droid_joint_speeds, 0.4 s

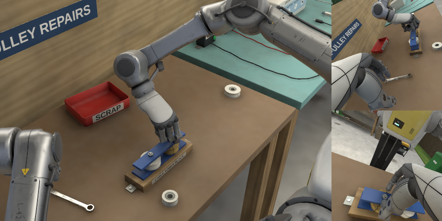R joints 103 29 -124 67 -23 88 48, 559 -56 78, -8 -13 -99, -96 26 5, 13, tips 16 30 122, 18 71 124, 7 47 80, -11 44 71. L joints 43 77 -23 117 98 -72 -8, 586 324 181, 0 0 -100, -58 82 0, 47, tips 13 -19 134, 26 -82 135, 6 -82 135, -11 -44 71. Torso joints 669. Base. Camera 6 628 861, 50 -61 -61, -77 -64 1

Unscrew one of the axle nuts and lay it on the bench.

[-0.02, 0.61, -0.04, 0.77, 0.48, -1.31, 1.21, 0.88, 0.000, 0.000, 0.000, 0.000, 0.000, 0.000, 0.000, 0.000, 0.000, 0.000, 0.000, 0.000, 0.00, 0.00, 0.00, 0.00, 0.00, 0.00, -0.01, 0.55, 0.000, 0.000, 0.000, 0.000, 0.000, 0.000, 0.000, 0.000, 0.000, 0.000, 0.000, 0.000, 0.000, 0.000, 0.000, 0.000]
